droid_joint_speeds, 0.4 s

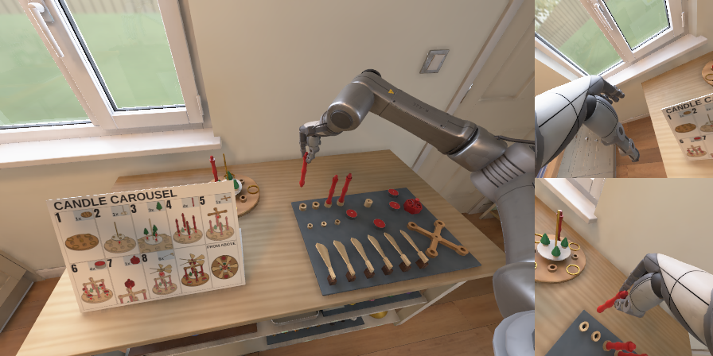R joints 59 63 -40 103 -118 76 -142, 652 -225 1008, 4 1 -100, 98 17 4, 5, tips 16 35 134, 17 64 136, 7 48 68, -11 46 60. L joints 61 123 -37 130 99 -70 51, 455 481 1227, 0 0 -100, -97 -26 0, 104, tips 9 10 133, 25 -112 135, 6 -113 135, -11 -113 131. Torso joints 682. Base. Camera 137 -13 1389, 74 -12 -66, -16 -99 0

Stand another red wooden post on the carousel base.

[0.30, -0.54, -0.15, -0.43, -0.25, 0.12, 0.05, 1.00, 0.000, 0.000, 0.000, 0.000, 0.000, 0.000, 0.000, 0.000, 0.000, 0.000, 0.000, 0.000, 0.00, 0.01, 0.00, 0.00, 0.00, 0.00, 0.00, 0.00, 0.000, 0.000, 0.000, 0.000, 0.000, 0.000, 0.000, 0.000, 0.000, 0.000, 0.000, 0.000, 0.000, 0.000, 0.000, 0.000]
